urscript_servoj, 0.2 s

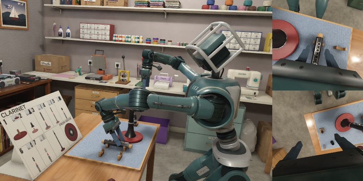R joints 120 48 -97 104 -66 100 -123, 419 -211 277, 0 0 -100, 0 100 0, 110. L joints 97 21 -118 67 -54 93 -142, 465 155 58, -50 0 -87, 0 100 0, 50. Torso joints 297. Base. Camera 166 1173 586, 22 -95 -23, -97 -24 6
servoj([2.1025, 0.8399, -1.6927, 1.8123, -1.1594, 1.7516, -2.1523]) # right
rq_move(0) # right
servoj([1.6905, 0.3742, -2.0620, 1.1740, -0.9461, 1.6201, -2.4789]) # left
rq_move(140) # left
set_torso([0.297])
set_base([0.000, 0.000, 0.0000])

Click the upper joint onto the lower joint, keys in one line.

servoj([1.6596, 0.3674, -2.0659, 1.1600, -0.9617, 1.5973, -2.4876]) # left
